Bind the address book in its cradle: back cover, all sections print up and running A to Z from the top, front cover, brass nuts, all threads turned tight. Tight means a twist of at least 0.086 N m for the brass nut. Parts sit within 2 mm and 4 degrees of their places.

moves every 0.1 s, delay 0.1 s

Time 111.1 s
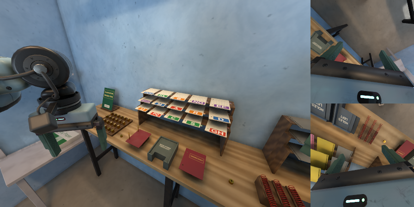C524 R611556304501600500401501483110e635514232 L445558306500600500401500483110e383515261 E490524

hold
R500497500 L500496500e499506504
R500489499501500500500e504498501 L500488500501500500500e499513510
R500480499e505494502 L500479500e500511511
R500474500e504487502 L500474499e504506510
R500472500500500500500e502482502 L500471499501500501500e506501509
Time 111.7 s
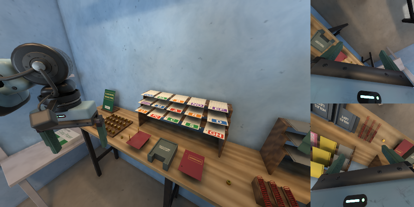C524 R611555305501600502401501483110e636519234 L445556307500600501401500483110e383524266 E490524

R500476499e502482501 L500476500e506497505
R500481500e503483501 L500481500500500500500e506494502
R500485501e503483502 L500486501499500500500e505495500
R500492501499500500500e502485502 L500493502499500500500e505499500
R500501501e501494503 L500502502498500500500e504507502
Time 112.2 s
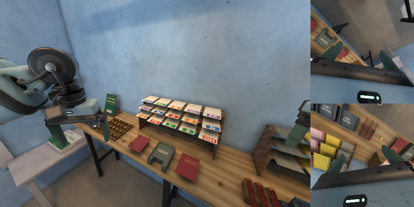C524 R610556311501600502401501483110e636521241 L444558313500600501402500483110e385534274 E490524

R500503501499500500500e501501503 L500504501e501508503
L500501500
R500498500
hold
hold
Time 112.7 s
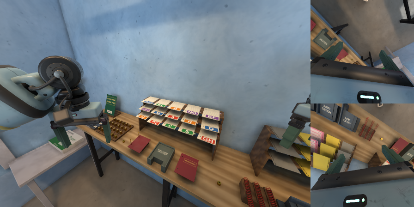C524 R610559313501600500401501483110e637523244 L443561315500600499402500483110e386539277 E490524

B501503497
B502506493
B504510488
B506514484
B507518480
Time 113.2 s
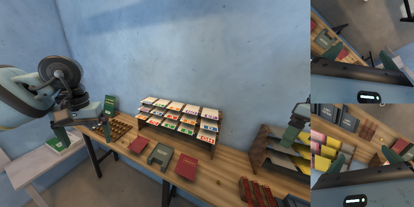C524 R610559313501600500401501483110e636523244 L443561315500600499402500483110e385539277 E490524

B508521477
B509523473
B511526470
B512529467
B513531464
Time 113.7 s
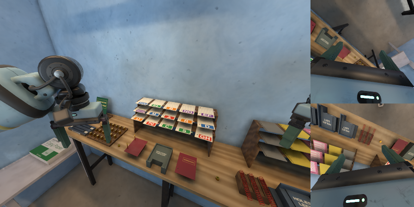C524 R610559313501600501401501483110e636523244 L443561315500600499402500483110e385539277 E490524

B514533461
B515535459
B515537458
B516537457
B516538456
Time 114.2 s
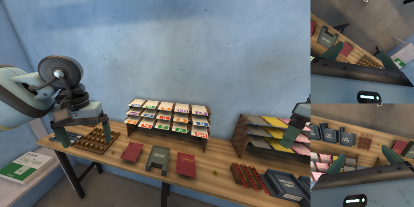C524 R610559313501600501401501483110e636523244 L443561315500600499402500483110e385539276 E490524

B516539455
B516539455
B517538456
B516537457
B515536457
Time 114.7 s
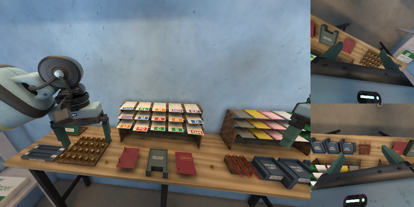C524 R610559313501600501401501483110e638523246 L443561315500600499402500483110e387539274 E490524

B515535459
B514534461
B513532464
B512529466
B511527469
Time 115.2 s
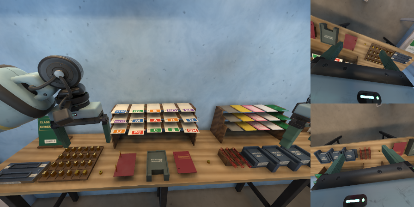C524 R610559313501600501401501483110e638523245 L443561315500600499402500483110e387539275 E490524

B510524472
B508521476
B507517480
B506514484
B504510488
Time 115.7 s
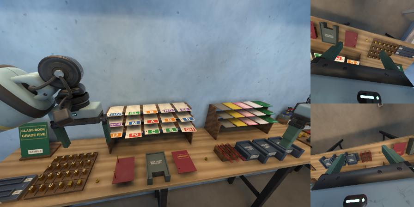C524 R610559313501600501401501483110e637523244 L443561315500600499402500483110e386539276 E490524

B502507492
hold
hold
hold
hold
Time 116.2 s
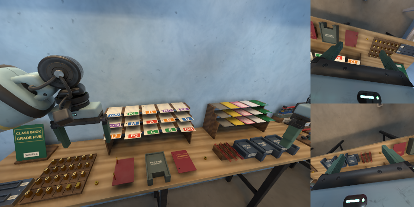C524 R610559313501600501401501483110e637523244 L443561315500600499402500483110e386539277 E490524

hold
hold
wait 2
E500501
E501515
E503542
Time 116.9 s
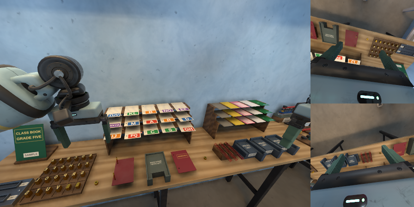C524 R610559313501600500401501483110e636523244 L443561315500600499402500483110e386539276 E490524

E504571
E505588
E505584
E504558
hold
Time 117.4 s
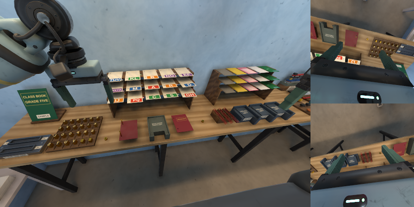C541 R611553314501600500401501485110e637517243 L445555319500600499401500484110e386533281 E491540

hold
hold
hold
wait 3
Re502507503
Re504514505
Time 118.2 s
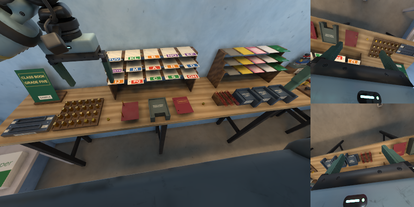C549 R612550314501600500401501486110e637514244 L446553321500600499401500486110e387531284 E492549

Re504517507
R498503502500501501460 L497500499
R495506504501502502460 L492500496e492496493
R489512509504504505460 L483500491e483491485
R482520515506507508460 L472500486e473488475
